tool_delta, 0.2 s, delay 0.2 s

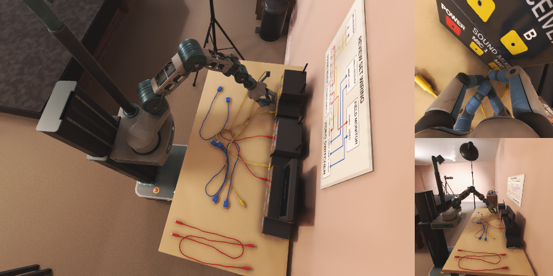R 237 1034 628, 61 78 -15, -24 0 -97, 2, tips 0 -11 158, 27 0 157, 0 10 157, 7 0 142. Base. Camera 1064, -9 92 38, 100 10 0

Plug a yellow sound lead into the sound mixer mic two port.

R501499501501500501498t500504498i500500500m500492496r499500501 B500500500
